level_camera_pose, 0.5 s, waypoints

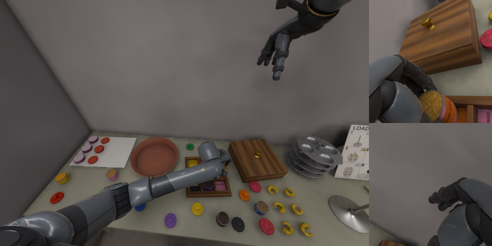R 259 147 412, 0 100 0, 14 0 99, 96, tips 17 -13 122, 29 106 123, 6 107 125, -18 107 121. L 186 628 358, 0 100 0, -80 0 -61, 40, tips 17 -20 124, 26 -76 124, 6 -76 124, -13 -42 57. Base. Camera 725, 0 67 74, 100 0 0
R565537353500600500514500599096t500500500i500500500m500500500r500500500 L547657339500600500420500439040t500500500i500500500m500500500r500500500 B500500500

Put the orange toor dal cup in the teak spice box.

R564537353500600500514500599096 L546668339499600500420499439026t502480496i499511499m500509498r500501500
